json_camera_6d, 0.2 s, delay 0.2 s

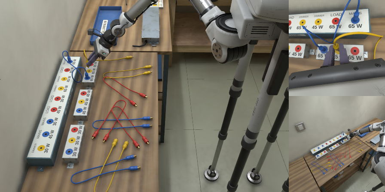R -266 -163 1479, -65 64 41, -21 -67 71, 14. Base. Camera 1804, -1 -73 -69
{"arm": {"position": [-0.266, -0.163, 1.479], "rotation": [-0.730, -0.379, -0.570, -0.212, -0.666, 0.715], "gripper": 0.014}, "base": [0.000, 0.000, 0.000]}

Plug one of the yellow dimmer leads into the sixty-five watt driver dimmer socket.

{"arm": {"position": [-0.266, -0.159, 1.483], "rotation": [-0.729, -0.379, -0.570, -0.212, -0.666, 0.715], "gripper": 0.000}, "base": [0.000, 0.000, 0.000]}
